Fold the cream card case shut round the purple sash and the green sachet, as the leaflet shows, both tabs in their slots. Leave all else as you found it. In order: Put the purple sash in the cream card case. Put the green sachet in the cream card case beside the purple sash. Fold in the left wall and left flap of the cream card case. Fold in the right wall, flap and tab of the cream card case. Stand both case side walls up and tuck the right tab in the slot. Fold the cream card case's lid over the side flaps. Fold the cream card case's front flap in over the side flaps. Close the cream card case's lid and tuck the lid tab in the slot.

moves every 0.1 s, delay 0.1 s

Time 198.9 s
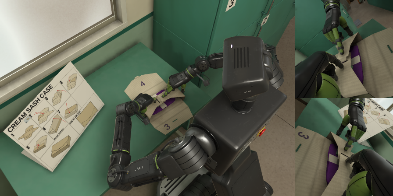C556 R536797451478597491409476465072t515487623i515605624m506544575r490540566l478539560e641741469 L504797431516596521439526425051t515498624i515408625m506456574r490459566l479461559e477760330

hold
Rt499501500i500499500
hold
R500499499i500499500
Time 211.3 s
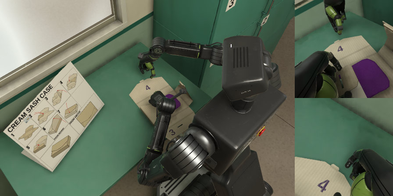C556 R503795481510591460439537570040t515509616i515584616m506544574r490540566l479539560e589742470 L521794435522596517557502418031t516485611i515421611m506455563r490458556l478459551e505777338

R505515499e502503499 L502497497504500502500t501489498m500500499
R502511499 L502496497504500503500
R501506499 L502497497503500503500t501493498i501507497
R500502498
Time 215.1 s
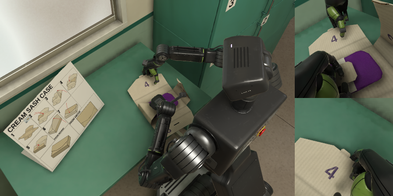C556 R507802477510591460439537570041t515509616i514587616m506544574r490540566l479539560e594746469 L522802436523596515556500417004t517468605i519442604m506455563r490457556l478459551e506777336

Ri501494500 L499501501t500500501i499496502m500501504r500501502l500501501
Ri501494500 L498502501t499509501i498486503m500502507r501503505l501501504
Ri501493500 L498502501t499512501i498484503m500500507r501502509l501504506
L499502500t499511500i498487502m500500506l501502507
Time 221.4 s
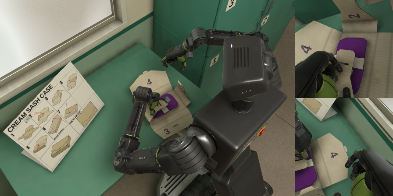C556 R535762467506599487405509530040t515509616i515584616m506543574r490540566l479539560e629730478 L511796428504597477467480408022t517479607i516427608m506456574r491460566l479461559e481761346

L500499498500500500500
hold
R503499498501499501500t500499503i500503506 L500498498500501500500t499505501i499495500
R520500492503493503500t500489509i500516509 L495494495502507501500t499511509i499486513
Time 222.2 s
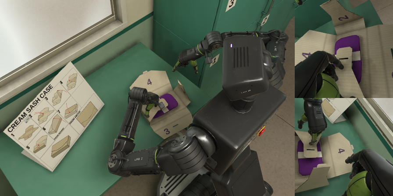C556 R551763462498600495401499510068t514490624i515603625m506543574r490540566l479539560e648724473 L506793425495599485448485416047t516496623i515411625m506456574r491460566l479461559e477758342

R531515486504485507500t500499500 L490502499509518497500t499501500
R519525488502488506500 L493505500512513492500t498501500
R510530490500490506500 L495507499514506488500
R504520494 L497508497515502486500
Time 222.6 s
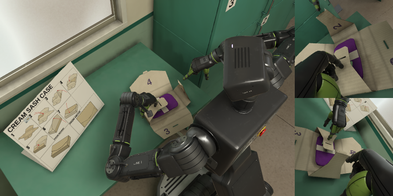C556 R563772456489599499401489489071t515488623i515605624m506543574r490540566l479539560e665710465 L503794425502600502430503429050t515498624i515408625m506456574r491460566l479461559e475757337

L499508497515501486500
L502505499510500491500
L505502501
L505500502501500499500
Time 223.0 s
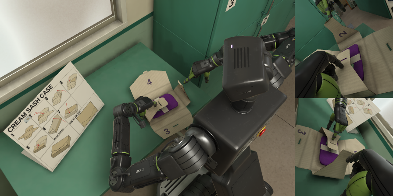C556 R563775455487599498402487487071t515488623i515605624m506543574r490540566l479539560e665710464 L504796425518597519431526432051t515499625i515408625m506456574r491460566l479461559e479761328

hold
hold
hold
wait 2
L500500498
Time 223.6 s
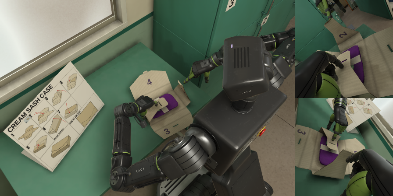C556 R563775455487599498402487487071t515488623i515605624m506543574r490540566l479539560e665710464 L505797426519596519432527432051t515499625i515408625m506456574r491460566l479461559e479761328

hold
hold
hold
R485506490499498505500
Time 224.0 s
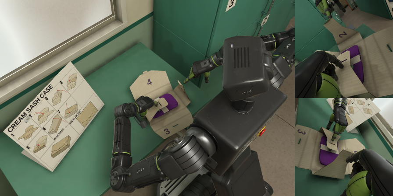C556 R563775455487599498402487487071t515488623i515605624m506543574r490540566l479539560e665710464 L505797426519596519432527432051t515499625i515408625m506456574r491460566l479461559e479762328

R470514483498496510500
R467521482498494513500
R470524485498494514500
R473528486498494510500
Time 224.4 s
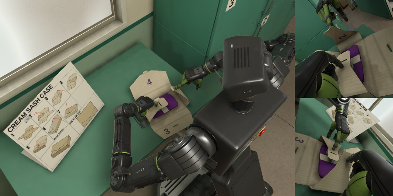C556 R551783449472596494406471481071t515488623i515605624m506543574r490540566l479539560e660722466 L505797426519596519432527432051t515499625i515408625m506456574r491460566l479461559e479762328

R476530487499495506500
R482526489500497500500
R488519492502499495500
R494509496502500495500
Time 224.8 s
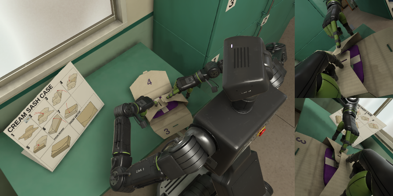C556 R541795444468594490409466475071t515488623i515605624m506543574r490540566l479539560e651737466 L505797426519596519432527432051t515499625i515408625m506456574r491460566l479461559e479762328

hold
R500499499500501500500 L500499499
R501499499
hold
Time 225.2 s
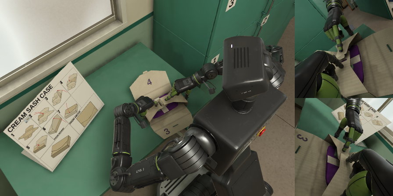C556 R540797444471595491408469476071t515488623i515605624m506543574r490540566l479539560e648740466 L505797426519596519432527432051t515499625i515408625m506456574r491460566l479461559e479761328

R500499499
R498501498501500496500
R496502497502500493500
R496501497502500495500
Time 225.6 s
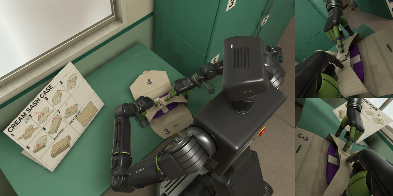C556 R540797443474596492407473475071t515488623i515605624m506543574r490540566l479539560e648741465 L505797426519596519432527432051t515499625i515408625m506456574r491460566l479461559e479761328

R497500497
R497499497501500499500
R497499497
R497500497500500498500 L501499499
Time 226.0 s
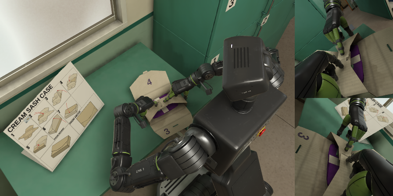C556 R539798443478597494406477475072t515488623i515605624m506543574r490540566l479539560e645743465 L505797426519596519432527432051t515499625i515408625m506456574r491460566l479461559e479761328

R497501497e493501503
R497500498501500498500 L501499500
R498499498
R499499498500500499500 L502499500
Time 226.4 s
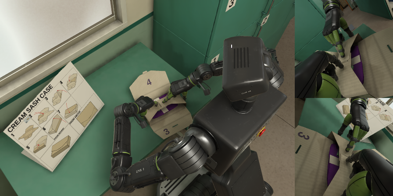C556 R537798442481598495405480475072t515488623i515605624m506543574r490540566l479539560e642744466 L505797426519596519432527432052t515499624i515408625m506456574r491460566l479461559e479762328

R499500498500500499500 Lt500499500
hold
Lt501498500
hold
Lt501497500
Lt501497500
hold
L501498499t501497500
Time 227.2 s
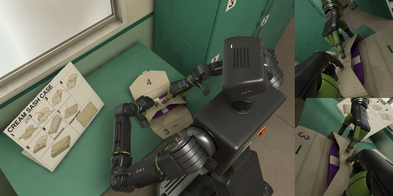C556 R537798442482598494405481475073t515487623i515605624m506543574r490540566l479539560e641745466 L505797426519596519432527432052t515499624i515408625m506456574r491460566l479461559e479762328

Rt501502501 L502498499t501496500
R499499498
L501499500t502496501
Lt502496501
Rt501503501 Lt502495501
Rt501504501
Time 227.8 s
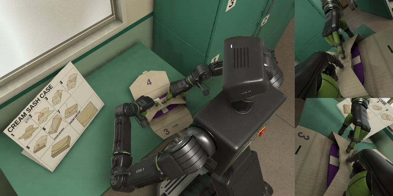C556 R537798442482598494405481475073t515486623i515605624m506543574r490540566l479539560e641745466 L506797426519596519432527432052t515500624i515408625m506456574r491460566l479461559e479762328

hold
hold
R501498500500500502500 L500498499501500499500t501494501
R503497501499500503500 L499498498502500498500
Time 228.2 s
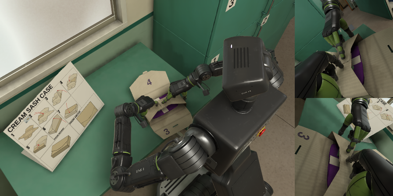C556 R537798442481598494405480475073t515487622i515605624m506543574r490540566l479539560e641745466 L506797426519596519431527432052t515499624i515408625m506456574r491460566l479461559e479762328

R503497501499500503500 L498499498502500498500
R503497500499501504500t501504502 L497499498502500498500
R504496501499501504500 L495497497502500497500
R505495502500500503500 L494495496503500497500t500498500
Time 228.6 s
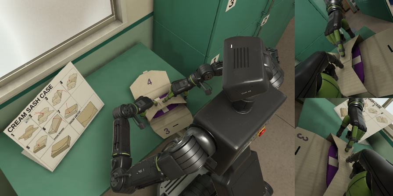C556 R538797442476597493406475476070t516489623i515605624m506543574r490540566l479539560e644743466 L505796426522595522432531433048t516495625i515408625m506456574r491460566l479461559e480762327

Rt500501500 L496497496t500501499
Rt499498499 L499499498t499503499
R501499499t499497499 Lt499504499
Lt499503500
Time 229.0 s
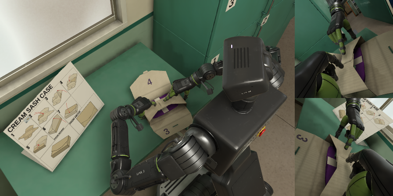C556 R539796443474596493407473476069t516490623i515605624m506543574r490540566l479539560e646742466 L503795425524594524433534434049t516496624i515408625m506456574r491460566l479461559e480762326

hold
hold
hold
L501499499
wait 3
R503484501 L496483500
R505470503499501501500 L493469503499499500500
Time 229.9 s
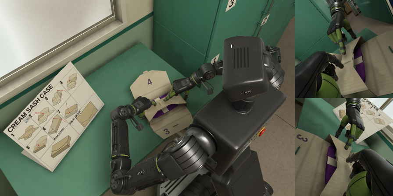C556 R539796443474596493407473476071t515488623i515605624m506543574r490540566l479539560e646742466 L503795425524594524433534434051t515498624i515408625m506456574r491460566l479461559e480762326

R505473505497508501500 L493470510494492501500
R504485506495513501500 L496479516489487501500
R502493504497510501500 L499488512492490501500
L500495504
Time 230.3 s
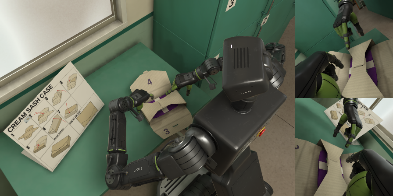C556 R541786445472596492405471487071t515488623i515605624m506543574r490540566l479539560e651737466 L500784429521596518440527425051t515498624i515408625m506456574r491460566l479461559e475758331

hold
R500499499500500500500 L500499499500500500500
hold
hold
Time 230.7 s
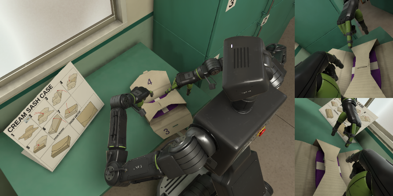C556 R541786446471595492405471491071t515488623i515605624m506543574r490540566l479539560e651738465 L500783431520597516443525422051t515498624i515408625m506456574r491460566l479461559e475757332

hold
hold
R501500499
hold
hold
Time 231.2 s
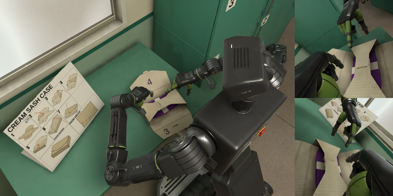C556 R541786446471595492405471491071t515488623i515605624m506543574r490540566l479539560e651738465 L500783431520597516443525422051t515498624i515408625m506456574r491460566l479461559e475757332

hold
R501499504496511501500t500509501i500495501 L499494511492491501500t500496497i500506493
R502499508492523502500 L498488523485482501500t500495495
R503500509491527502500i500495501 L498485528483479502500t500494492i500505492
R503500510491527502500i500498499 L497485528482479502500
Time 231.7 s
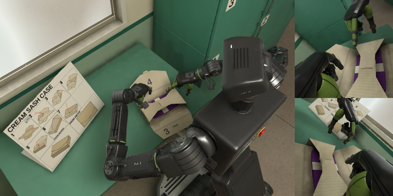C556 R541786448469595491405470509061t515495624i515599626m506543574r490540566l479539560e654741462 L500781435518598507454515413044t515494622i515414620m506456574r491460566l479461559e474755339

R503501510491527502500i500501499 L496486528482479502500t500498500i500504498
R502501510492528502500 L496487528483479502500t499500499i500500499
R502500510492528502500i500504498 L495489530485478501500t499499498i500499500
R502500509491527503500i500504498 L494492533487477499500t500499497
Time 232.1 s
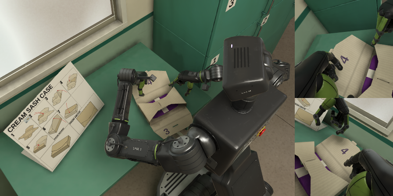C556 R542787453463592493418471550056t515497624i515593627m506543574r490540566l479539560e656753449 L498775447517598485484488402039t515491618i515417616m506456574r491460566l479461559e475748359

R502501509491527502500i500506498 L492496537490476496500
R502501509492527502500t500505501i500503499m500500499r500500499l500500499 L491500539493476495500
R501500509492527502500t500500501i500504498m500501500r500501500 L492506532495479496500
R501500508491528502500t500499500m500500501r500501500 L495513523496485497500
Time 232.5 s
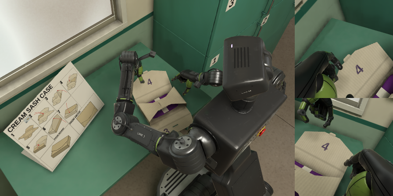C556 R543787458457590497447478582056t515498624i515594627m506543574r490540566l479539560e652766434 L495774464529593477518471406039t515490615i515415616m506456574r491460566l479461559e482740378

R501501507491528502500m500500501r500500501 L498521510499492499500
R501503506492525501500l500500501 L501525497
R500509504495516501500i500504498 L505516488
R499515502498507500500i500504498 L507502485
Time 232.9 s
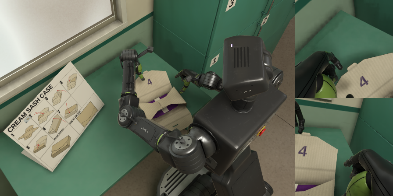C556 R544788462454589503486489598056t515497624i515593627m506544575r490540566l479539559e639777420 L495782469535591478531467411039t515490615i515415616m506456574r491460566l479461559e486740382

R500514501t500504501i500505499m500500499r500500499 L506497489500500500500
R500510500500501500500t500512502i500497501m500500497r500500497l501500498e503498499
R501505499t500520501i500488501l501500497e502498501 L501499499
Rt500521501i500484502m500500497r500500497e501500500
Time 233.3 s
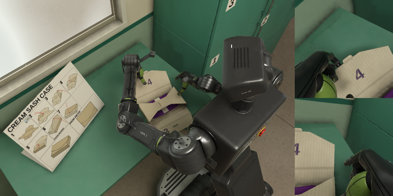C556 R543794463454589504493491599056t516499625i515595627m506544574r490540566l479539560e638777417 L497783465534591478531467411039t515490615i515415616m506456574r491460566l479461559e485743378

Rm500500497r500500497l501500497
Rt497486498i500513497m500500503r500500502l500500502
Rt496479497i500514497m500499503r500500502l500500502
Rt496476497i500514497m500500504r500501503
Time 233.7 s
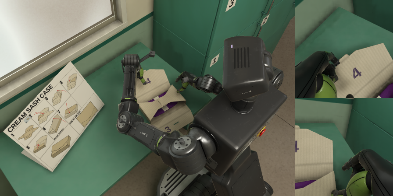C556 R544794463454589504493492599034t518514626i515582629m506544571r490540563l479539557e638777417 L496783465534591478531467411039t515490615i515415616m506456574r491460566l479461559e485743379

R500502498t495482497r500500502l500500501
Rt495488497
Rt495493498
Rt495498499
